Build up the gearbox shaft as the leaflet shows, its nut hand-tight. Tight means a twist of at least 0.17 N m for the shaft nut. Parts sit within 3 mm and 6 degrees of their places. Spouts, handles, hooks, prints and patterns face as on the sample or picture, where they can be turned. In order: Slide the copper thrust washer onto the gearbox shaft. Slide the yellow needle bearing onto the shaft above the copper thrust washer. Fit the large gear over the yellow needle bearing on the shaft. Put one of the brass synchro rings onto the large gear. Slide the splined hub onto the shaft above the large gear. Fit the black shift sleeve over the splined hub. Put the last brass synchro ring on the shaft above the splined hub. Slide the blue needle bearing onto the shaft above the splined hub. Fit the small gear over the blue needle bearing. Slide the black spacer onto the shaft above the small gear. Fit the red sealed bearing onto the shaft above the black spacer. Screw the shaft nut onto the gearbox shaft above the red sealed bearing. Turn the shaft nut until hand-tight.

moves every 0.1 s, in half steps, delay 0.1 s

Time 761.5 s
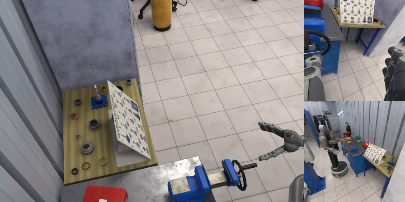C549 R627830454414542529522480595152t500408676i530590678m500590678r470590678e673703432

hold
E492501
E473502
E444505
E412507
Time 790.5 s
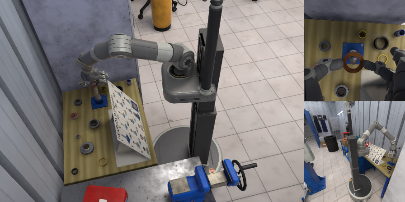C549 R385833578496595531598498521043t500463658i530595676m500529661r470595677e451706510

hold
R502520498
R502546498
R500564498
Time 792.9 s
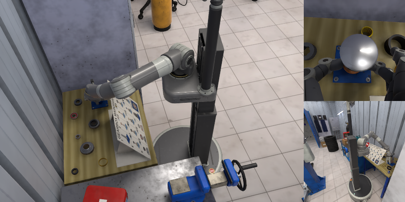C549 R386866578490581558598498520042t500464658i530595676m500529661r470595677e450748486

hold
Rt500506497m500492497
R500498500t500502499m500497499
R500492500t500499501m500501500
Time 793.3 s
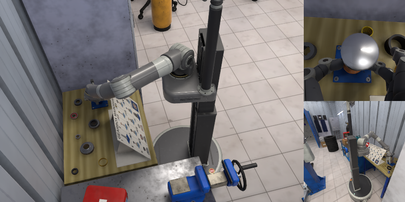C549 R386866578490581558598498520042t500464658i530595676m500529661r470595677e450748486

R500482500t500498504m500502500
R500466500t500497505m500504500
R500450502t500494509i500510495m500510506r500510495e510456499
R499428504500498500500t500498504i500517491r500517491e512438502
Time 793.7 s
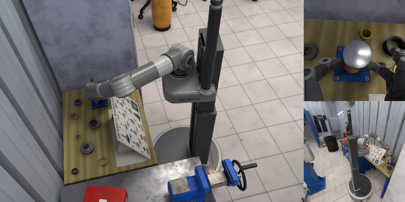C549 R386861577489581557598499520047t500461662i530595676m500532661r470595677e451742486

R496416515t500499501i500519489m500506505r500519489
R490436544494494499500t500501498i500516489r500516490
R484470573490490497500i500513490r500512491
R485494589489488496500i500511491r500510491
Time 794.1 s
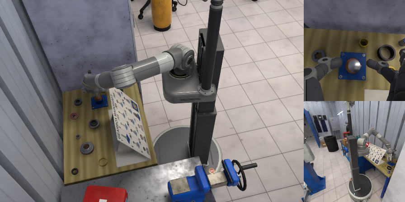C549 R384846584487583555597499524057t500460665i530615665m500539667r470615665e448727495

R492508582490486497500t500499500r500508493
R510518567490486499500
R525526559490486499500
R533538546490484497500i500501499
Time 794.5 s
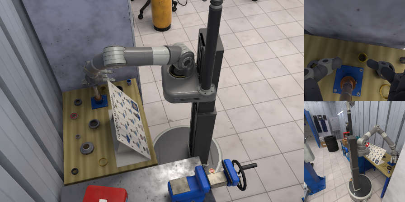C549 R384849600484587547594499534057t500459665i530624658m500539667r470624657e440718519

R537546529492482497500
R528550512490480497500
R512550500490478497500
R500550498492482497500
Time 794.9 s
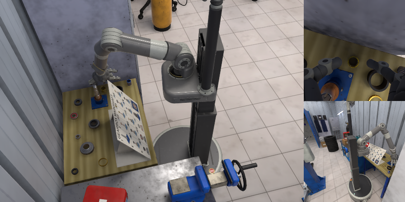C549 R391859606480590538588499547057t500459665i530624657m500539667r470625657e438713541

R497546496493490497500
R499528496496496499500
hold
R500498500
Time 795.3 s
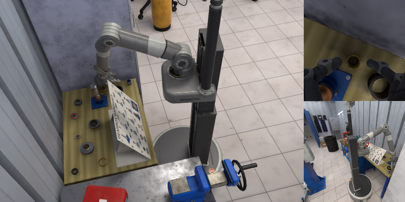C549 R390867605479592533585500553057t500459665i530624657m500539667r470625657e436716548

hold
R500504500t500502497m500496494
R500520500t500505493m500495493
R500536500m500495494
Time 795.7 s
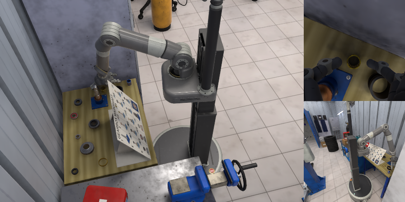C549 R390868605479592533585500553054t500460664i530624657m500537664r470625657e435718548

R500538500m500495498
R500532500m500496499
R500518500t500501500m500495500
R502508500t500502501m500495500
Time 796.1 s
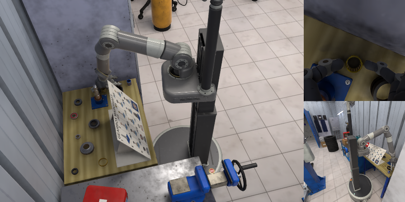C549 R390876605479592533585500553044t500464657i530624657m500531660r470625656e433723550

R500504498t500503501m500495500
Rm500495500
Rt500505500m500495500
Rt500503500m500499500
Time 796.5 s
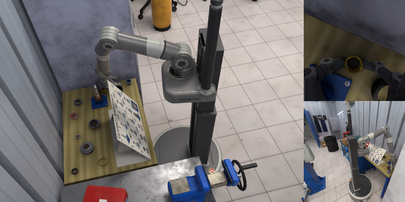C549 R390876605480592533585499553037t500466658i530624657m500526660r470626656e433723549

Rt500503499i500499501m500497498r500497503
Rt500504498i500494505m500493496r500493506
Rt500506497i500493506m500490495
Rt500506498i500492506
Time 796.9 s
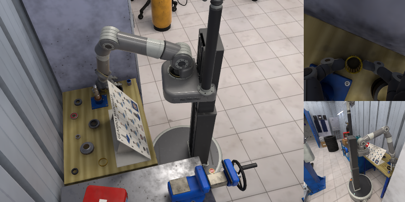C549 R390876605480592533585499553034t500468658i530622659m500526660r470625657e433723549

Rt500506498i500492506m500490496r500492506
R500502500i500492506r500492506
Ri500492505r500492506
Ri500492505r500492506
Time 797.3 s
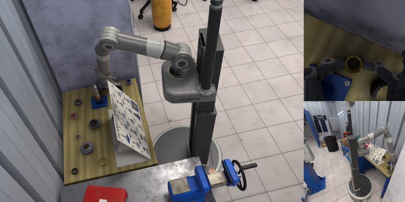C549 R390876605480592533585499553033t500469657i530613666m500525659r470619661e433724549

Ri500492505r500492506
Ri500492505r500492506
Ri500492505r500492505
Ri500491504r500492505
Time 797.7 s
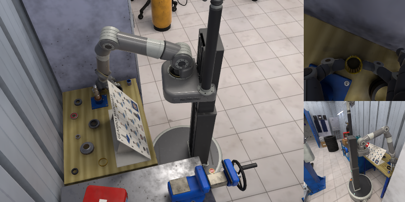C549 R390876605480592533585499553033t500469657i530603672m500525659r470616664e433724549

hold
R498500498i500495502r500492505
R498486498
R498466498
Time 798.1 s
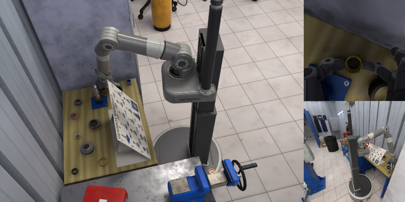C549 R390876605480592533585499553033t500469657i530595676m500525659r470613665e433723548

R500438500498502502500m500490497r500493505
R502416500496502501500t500504499m500493498r500493504
R501402496496502499500t500503499m500494498r500493504
R501396492495502497500t500504499m500493497r500492504e544428471
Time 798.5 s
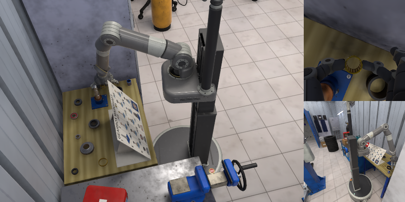C549 R390861605480593532585501552034t500469657i530595676m500525660r470604671e440709546

R500394484495498495500t500505499m500492497r500494503e551426474
R499398480495490495500t500505498m500491496r500495503e554430480
R496414472497478496500t500506498m500490496r500496502e551436492
R493434467500468498500e547446505
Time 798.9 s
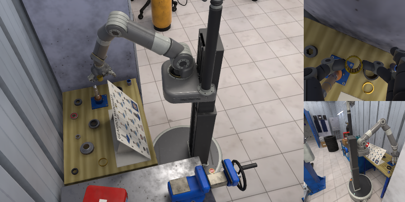C549 R390838601480594528582500557033t500469658i530595676m500525660r470597675e451694543

R491456465500464500500t500507498m500489496
R489472467500464500500
R490482471500464500500
R490488471500464500500
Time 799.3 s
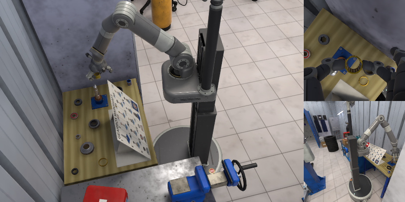C549 R388830593474594522564500577033t500469658i530595676m500525660r470595676e458686547

R492490473500464500500
R490490475500464502500
R490490475498464502500
R491490477498464502500
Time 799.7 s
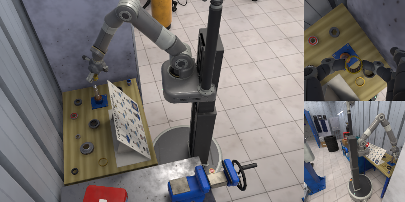C549 R386828587468594515540499592033t500469658i530595676m500525660r470595676e462683555

R493492479498464502500
R495494479500464502500
R497498476501466504500
R499504476499466504500
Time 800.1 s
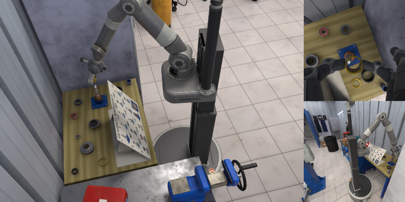C549 R384826582464593506514499599033t500469658i530595676m500525660r470595676e466682565

R499518482499474504500
R501528490499484504500
R501522492498492502500
hold
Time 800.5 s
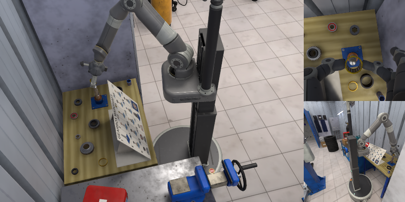C549 R384830578461592499496499600033t500469658i530595676m500525660r470595676e465684573

hold
hold
hold
R502522502
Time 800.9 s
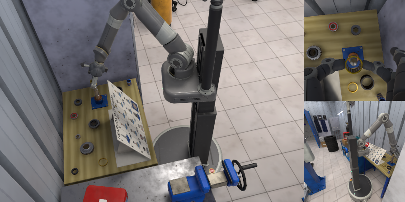C549 R384831578461592499496500600033t500469658i530595676m500525660r470595676e466684574

R504542501
R502558502
R500564500
R500564500500500500500
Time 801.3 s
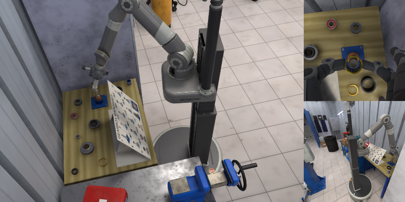C549 R384840578461592499496500600033t500469658i530595676m500525660r470595676e459692577

R500556500
R500542500
R502530500
R502526500
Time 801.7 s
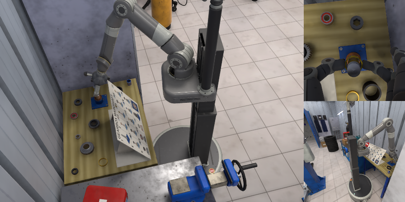C549 R384852578461592498496500600033t500469658i530595676m500525660r470595676e453699580

R500528500t500504499m500491497
R500534500t500502500i500501500m500494498r500501500
R500538500t500503499i500504498m500493497r500503499
R500532500t500504499i500503499m500492497
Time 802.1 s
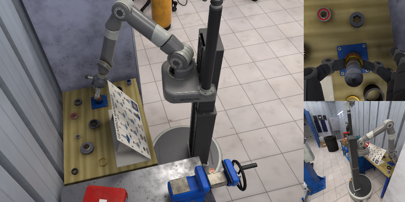C549 R384859578461592498496500600034t500469658i530595676m500526661r470595676e450705582

R500522500t500505498i500501500m500491496r500501500
R502512500i500499501m500490496r500499501
Ri500497501m500491496r500498501
Rt500503499i500499500m500494498r500499500
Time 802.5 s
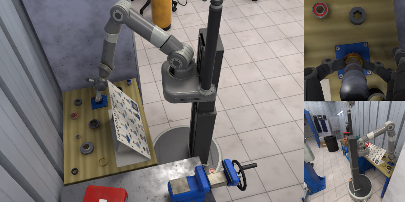C549 R384863578461592499496500600033t500469658i530597676m500525660r470597676e448708583

Ri500502498r500502499
Rt500502499i500503498m500496498
R500500500t500501500i500501500m500498500r500501500
R500498500t500499500i500498501m500501500r500498501
R500492500t500498500m500502500
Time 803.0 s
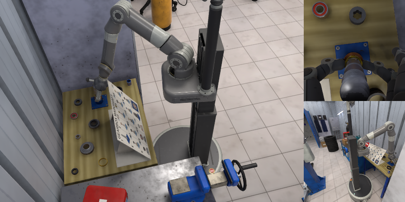C549 R385863578461592499496500600035t500468658i530598675m500526660r470598675e448707583

R500484500t500497500i500498501m500503500
R498466500t500495500m500504499
R498448498500498500500t500493506i500513494m500513508r500514492
R493430493500494500500t500486516i500517491m500520518r500518489
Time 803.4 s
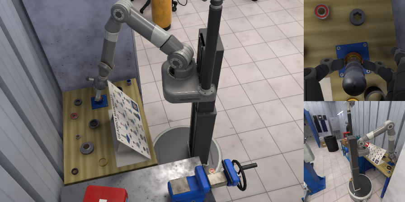C549 R384858578461592499496500600042t500465658i530596676m500530660r470596676e452702581

R484420484500486500500t500477517i500520487m500521515r500519488
R471432470500474500500t500475512i500517487m500524509r500517488
R463456457500466500500t500483505i500513490m500516503r500511492
R462476447498464500500i500509493r500508494
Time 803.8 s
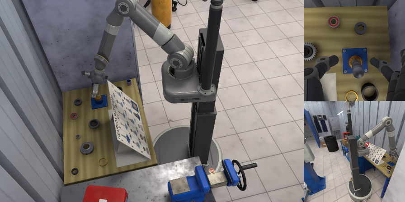C549 R380842573461592493482499598091t500441676i530618662m500556677r470619662e458694580

R464486436498464502500r500504497
R473494427498464502500t500499499r500502498
R482504418498462502500
R487512409497464505500r500501499
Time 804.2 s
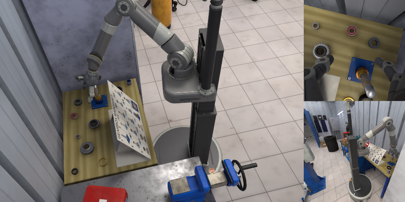C549 R373840558464591482455500589104t500436676i530624658m500563678r470623658e455697581

R490518402495464505500r500504496
R495524400495464505500
R499530399495464505500r500504497
R502532401495466505500e469550507
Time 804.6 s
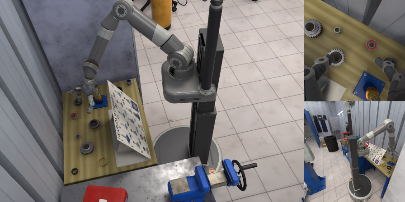C549 R372845536468590470432500573105t500435676i530624657m500563678r470622659e449706581

R506532402495466505500
R508532402493466505500r500501499
R510532402493468505500
R512532401493468505500
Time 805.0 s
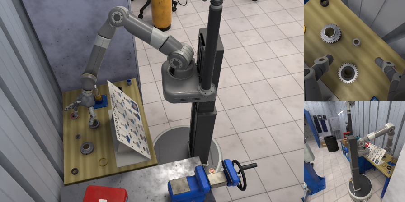C549 R373852514474587458415500553105t500435676i530624657m500563678r470625656e441717580

R514532399490468503500
R514532403490468503500
R513536411490470503500
R510538432492480503500
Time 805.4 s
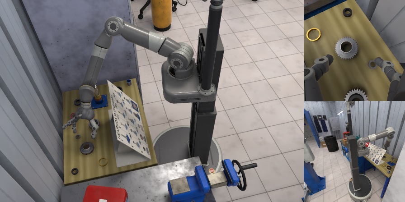C549 R376859492483584448405500530105t500435676i530624657m500563678r470625656e435732577

R508536456494488501500
R503522481498494500500
hold
hold
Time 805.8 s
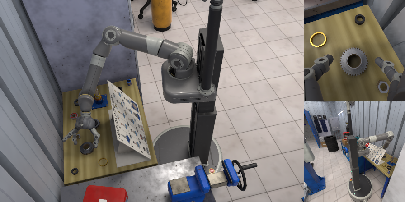C549 R377865484488582444402500522105t500435676i530624657m500563678r470625656e432739575

hold
R500520500t500504500m500497500
R500538500t500505500m500496500
R500540500
